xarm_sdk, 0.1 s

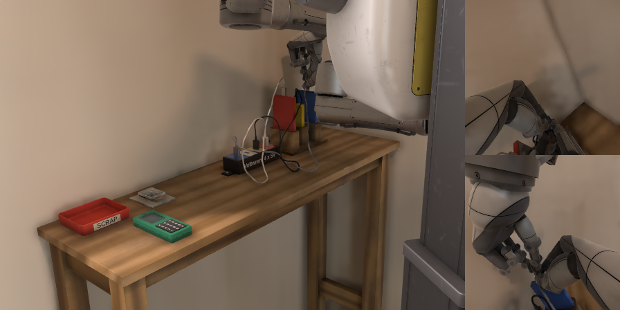R 802 -74 160, 85 35 -40, 42 -91 9, 0, tips 17 44 134, 17 60 136, 7 48 68, -11 47 60. L 808 -70 185, 12 -4 -99, -91 -41 -9, 0, tips 17 -42 134, 18 -58 136, 7 -47 70, -11 -45 61. Base. Camera -574 415 449, 93 -18 -31, -21 -98 -4
right.set_servo_cartesian([801.5, -74.0, 160.5, 167.4, -66.1, 36.2])
right.set_gripper_position(0)
right.move_thumb(17.5, 43.7, 133.7)
right.move_index(17.3, 59.7, 136.5)
right.move_middle(7.3, 48.2, 67.7)
right.move_ring(-10.9, 47.1, 60.1)
left.set_servo_cartesian([808.3, -69.8, 184.7, -174.9, -4.8, -65.8])
left.set_gripper_position(0)
left.move_thumb(17.1, -42.2, 134.4)
left.move_index(17.6, -57.8, 135.6)
left.move_middle(6.9, -47.5, 69.9)
left.move_ring(-10.8, -45.2, 61.1)
base.move(0.0, 0.0, 0.0)

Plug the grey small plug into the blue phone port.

right.set_servo_cartesian([801.5, -74.3, 157.3, 167.6, -65.9, 35.9])
right.move_thumb(21.4, 75.4, 117.8)
right.move_index(25.0, 23.1, 116.9)
right.move_middle(7.2, 47.8, 68.2)
right.move_ring(-10.9, 46.5, 60.2)
left.set_servo_cartesian([808.6, -70.3, 180.6, -175.0, -4.8, -65.8])
left.move_thumb(18.8, -56.3, 129.8)
left.move_index(19.9, -44.5, 130.3)
left.move_middle(6.8, -48.4, 67.7)
left.move_ring(-10.8, -47.2, 60.1)
base.move(0.1, 0.0, 0.0)
